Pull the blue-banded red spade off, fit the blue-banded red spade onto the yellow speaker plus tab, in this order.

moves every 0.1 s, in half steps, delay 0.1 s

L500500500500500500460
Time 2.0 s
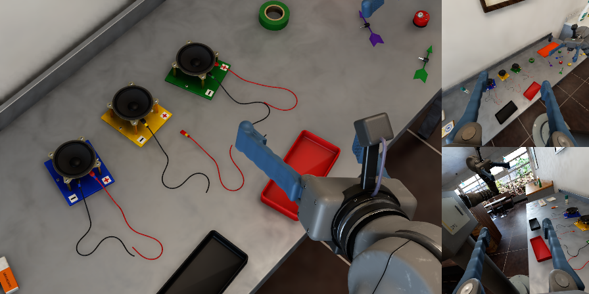C561 R581713419445508417420523555124e676752436 L532670347477554581596524511124e516688236

L490506505500498500460
L475518510500494497460
L450538520497490495500
L428564530497484492500
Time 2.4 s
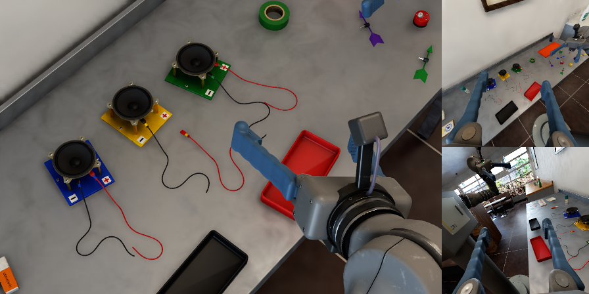C561 R581713419445508417420523555124e676752436 L529673348476554581597523513115e516689236

L413584535495480490460
L407600538495478490460
L409608537495476490460
L411616536497476489460
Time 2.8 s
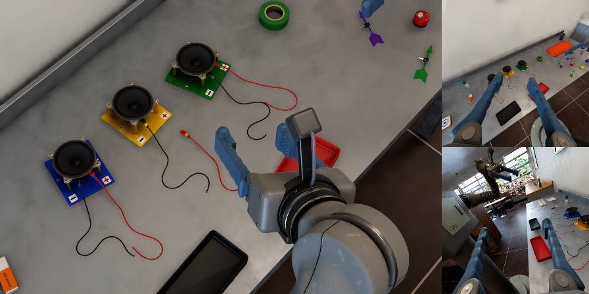C561 R581713419445508417420523555124e676752436 L516686354471558576596518522035e517696237

L414618536497474489476
L417622533497474489500
L420622533495474490500
L423624533495474490500
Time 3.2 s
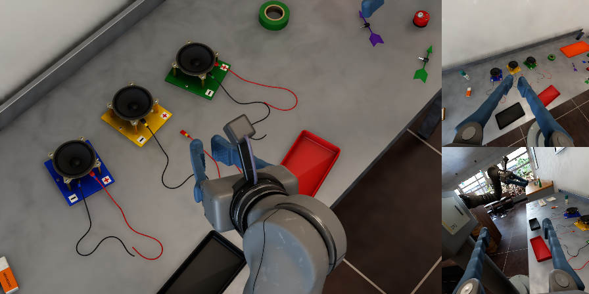C561 R581713419445508417420523555124e676752436 L503704359466561571593512534011e518705240

L423626533495474490500
L425626533495476490500
L425628533495476490500
L427628534495476490500
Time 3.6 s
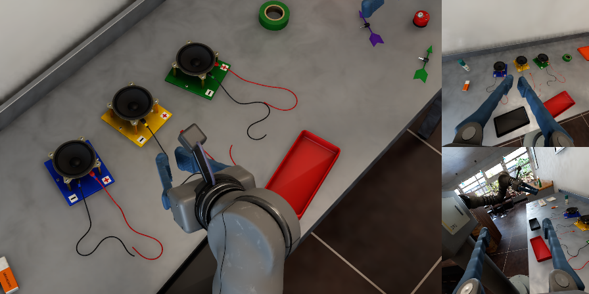C561 R581713419445508417420523555124e676752436 L491723364461565565589508546011e519713245

L428628533494474489500
L430628534495474488500
L430628534497474489500
L431628535497476489500
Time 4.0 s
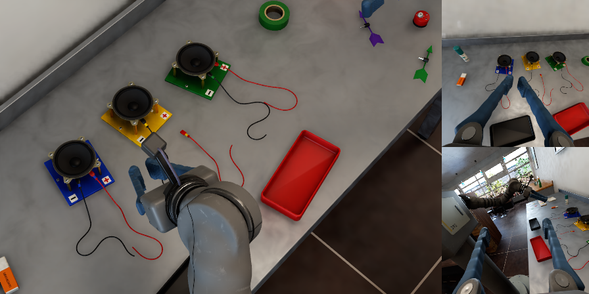C561 R581713419445508417420523555124e676752436 L480743369457570557582504557011e520722253

L431628538495476490500e506538562
L433626539495476490500e501522568
L436618539495476490500e498512568
L443604537497478492500e500510567
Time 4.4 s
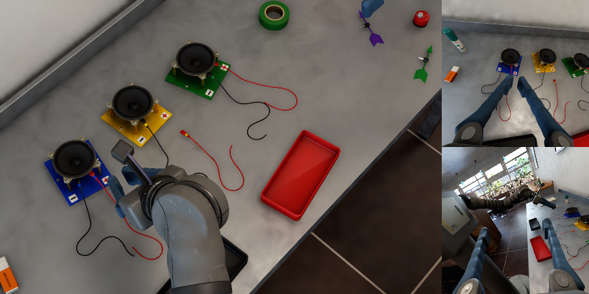C561 R581713419445508417420523555124e676752436 L471760374455573551576501565011e521726260

L454582531497484495500e498504557
L466560526e495496541
L476540518e495490527
hold
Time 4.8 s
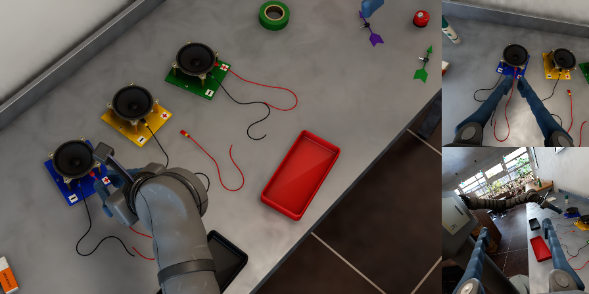C561 R581713419445508417420523555124e676752436 L463774380454576546570500571011e520726270

L492510506
hold
L499502501
hold
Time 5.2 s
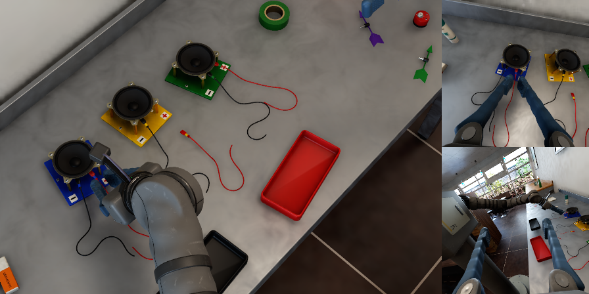C561 R581713419445508417420523555124e676752436 L462775380453576546570500571011e520726271

hold
L495506506
L489514509
L485522514e498498520
L483526517e494490522
L484524518e496490523
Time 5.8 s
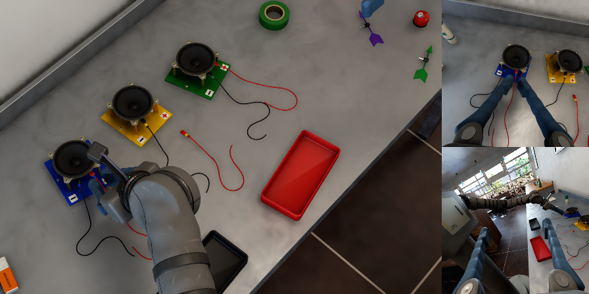C561 R581713419445508417420523555124e676752436 L461777382453576546570500571011e519726274

L487520515
L491514510
L493510505
hold
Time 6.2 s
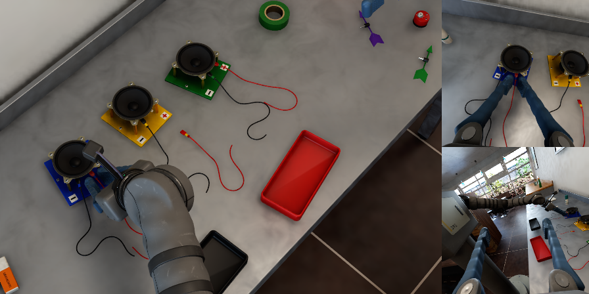C561 R581713419445508417420523555124e676752436 L459780384453576546570500571011e519725277

hold
hold
hold
L500500500500500500489
hold
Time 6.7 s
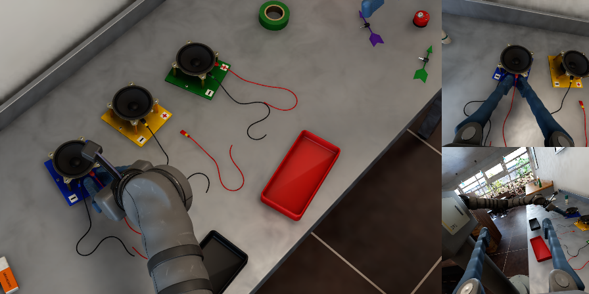C561 R581713419445508417420523555124e676752436 L458781384453576546570500571011e519725277

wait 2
L500500500
hold
L501500499
L504502496
L507504495
L509506492
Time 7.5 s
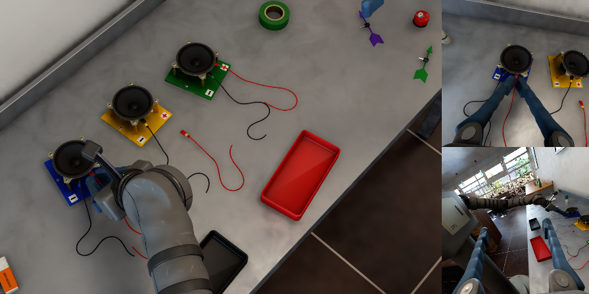C561 R581713419445508417420523555124e676752436 L458781384453576546570500571003e519725277

L513508488
L516510485
L516510485
hold
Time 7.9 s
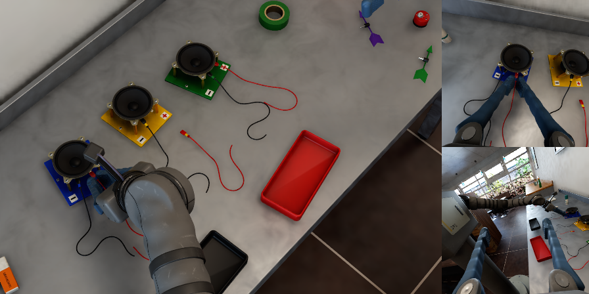C561 R581713419445508417420523555124e676752436 L460782383453575546570500571003e520726274

hold
L501500499
hold
hold
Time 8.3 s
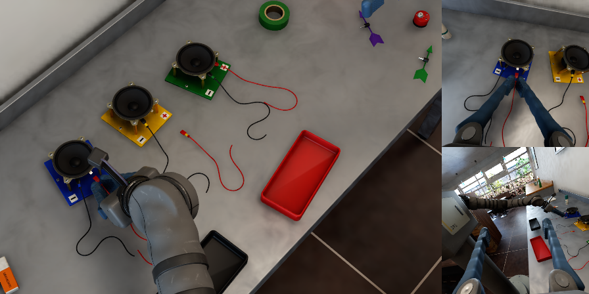C561 R581713419445508417420523555124e676752436 L461782382453576546570500571003e520726274

L507486498500498500500
L518472498500496500500
L539456510500490500500e486472501
L558448528500486500500e470436519
L571450550500482500500e460404548
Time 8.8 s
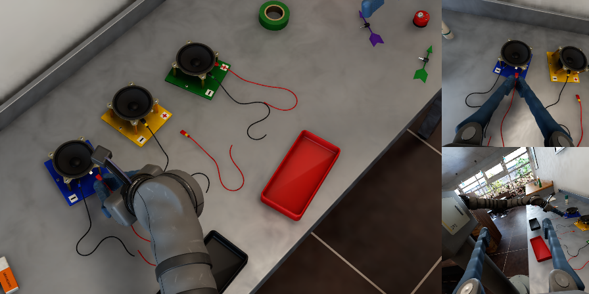C561 R581713419445508417420523555124e676752436 L463779382452576545569500572003e519725273

L576460562500480500500e462390573
L575474572499478499500e475396598
L571486577499478499500e490412614
L567496584499478499500e506434626
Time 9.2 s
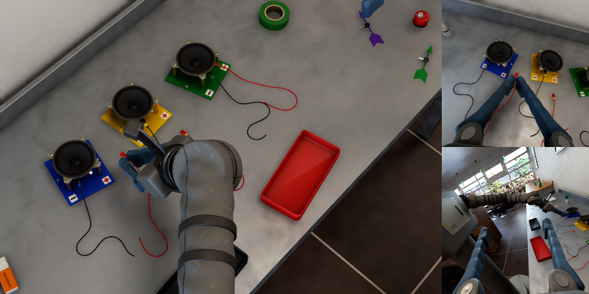C561 R581713419445508417420523555124e676752436 L474772391448575541561500579003e514711282

L563506588499478499500e522456632
L555520592499478499500e535468635
L546532589500478500500e546476635
L529540576500482500500e548484618
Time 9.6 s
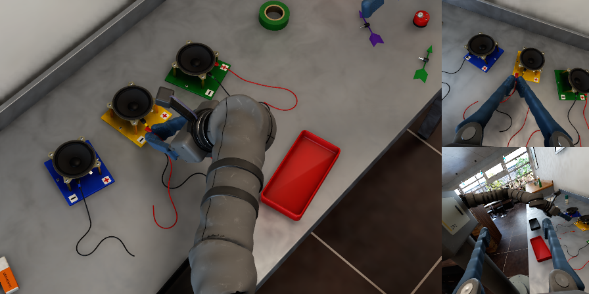C561 R581713419446508417420523555124e676752436 L484773404444576534552500586003e516702301

L511540560500486500500e544492592
L498536538500492500500e533498562
L492528525e524500540
L494518513e513496522
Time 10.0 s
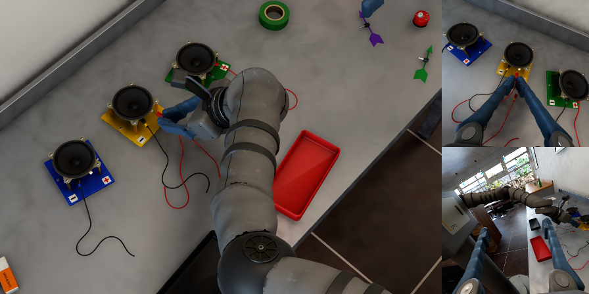C561 R581713419445508417420523555124e676752436 L487779414442576528544500590003e523701317

L495510506e506492514
hold
hold
hold
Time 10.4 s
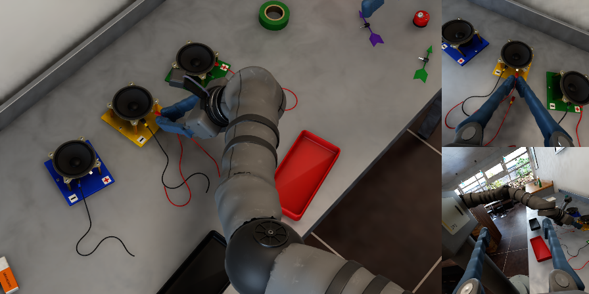C561 R581713419445508417420523555124e676752436 L486781416441576528544500590003e524700320

hold
hold
L499500501499498499500
L496500502500498497500e503490508
L495500503e503486511
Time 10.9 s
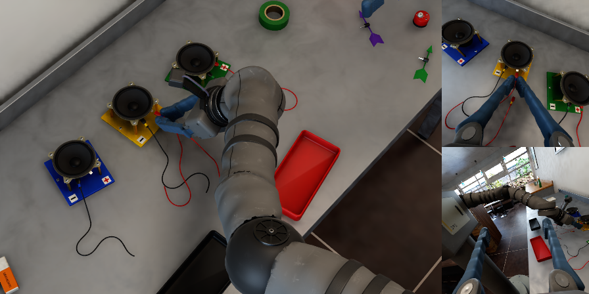C561 R581713419445508417420523555124e676752436 L486781416441576528543500590003e524700321

L492498503e503484511
L492498503
L490496505
L489494506
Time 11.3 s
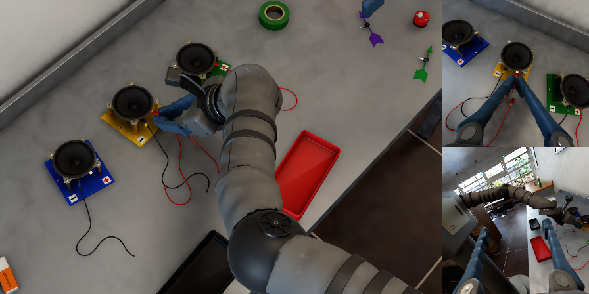C561 R581713419445508417420523555124e676752436 L485781416442577528543500590003e525698322

L486494506
L482492508
L481492510
L478490510
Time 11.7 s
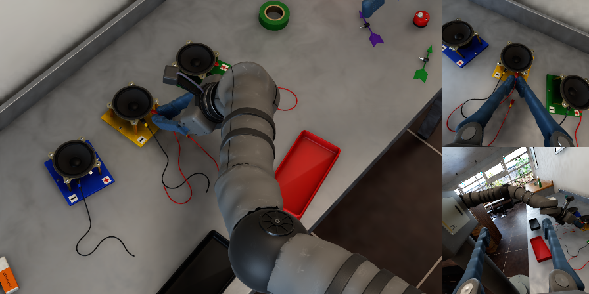C561 R581713419445508417420523555124e676752436 L484781417443577527542500591003e525697323

L478490510
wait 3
L489494506
L495498503
L500500500
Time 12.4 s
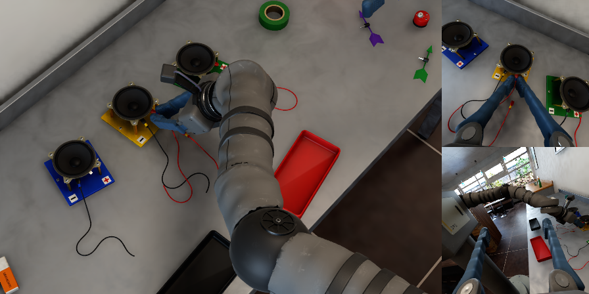C561 R581713419445508417420523555124e676752436 L484781417443578527542500591003e525697323

L503502500
L504502498
hold
hold
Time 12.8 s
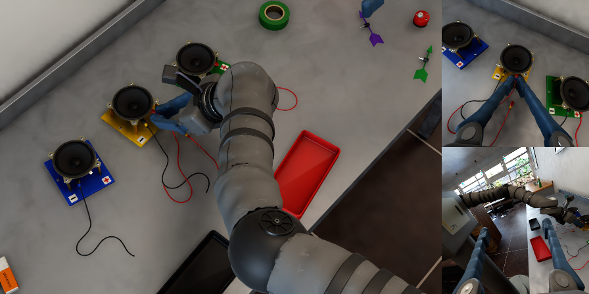C561 R581713419445508417420523555124e676752436 L484781417442576528543500590003e525697322

L504502498499500499500
hold
hold
hold
L500500500500500500500
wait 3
L500500500500500500510
L500500500500500500509
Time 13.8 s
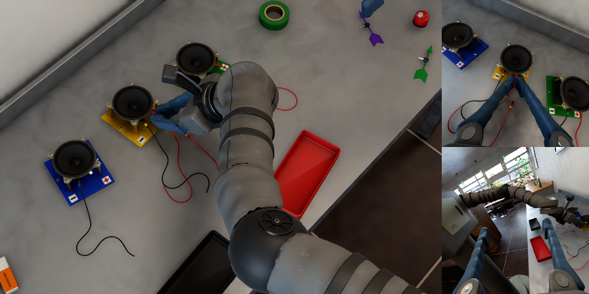C561 R581713419445508417420523555124e676752436 L484781417442577527543500590003e525697323

hold
hold
hold
L505496497
